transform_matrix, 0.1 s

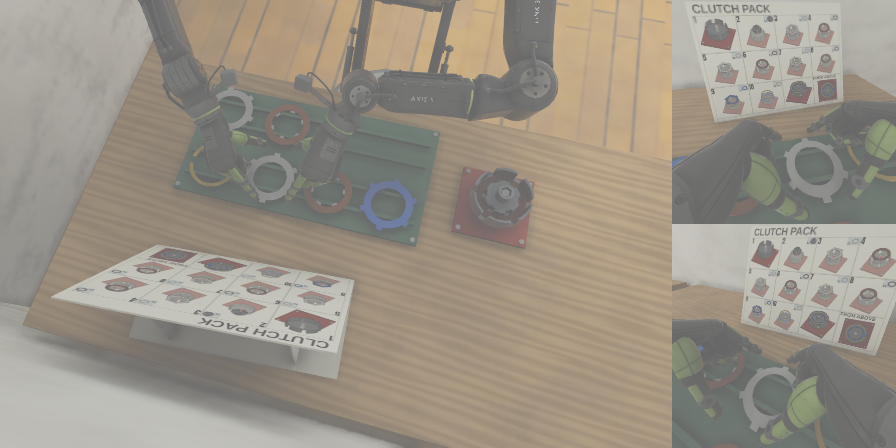R 544 -194 45, -8 57 -81, 99 14 0, 72, tips 15 -12 123, 15 106 124, 6 43 74, -10 40 66, -21 39 59. L 536 -119 49, 7 -57 -82, -99 -13 0, 71, tips 15 12 123, 16 -104 124, 6 -43 74, -10 -40 66, -21 -39 60. Base. Camera 873 87 881, -29 -11 -95, -25 97 -3
right matrix: -0.112 0.991 -0.078 0.544 0.807 0.136 0.575 -0.194 0.580 0.001 -0.815 0.045; gripper: 0.072; thumb: 0.015 -0.012 0.123; index: 0.015 0.106 0.124; middle: 0.006 0.043 0.074; ring: -0.010 0.040 0.066; little: -0.021 0.039 0.059
left matrix: 0.101 -0.992 0.074 0.536 -0.814 -0.125 -0.568 -0.119 0.572 -0.002 -0.820 0.049; gripper: 0.071; thumb: 0.015 0.012 0.123; index: 0.016 -0.104 0.124; middle: 0.006 -0.043 0.074; ring: -0.010 -0.040 0.066; little: -0.021 -0.039 0.060
base: 0.000 0.000 0.000

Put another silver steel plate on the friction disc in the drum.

right matrix: -0.113 0.991 -0.077 0.546 0.808 0.137 0.572 -0.212 0.578 0.002 -0.816 0.037; index: 0.015 0.106 0.123; ring: -0.010 0.040 0.065
left matrix: 0.099 -0.992 0.077 0.538 -0.812 -0.126 -0.570 -0.136 0.575 -0.006 -0.818 0.042; index: 0.016 -0.105 0.124; middle: 0.006 -0.044 0.074; ring: -0.010 -0.041 0.066
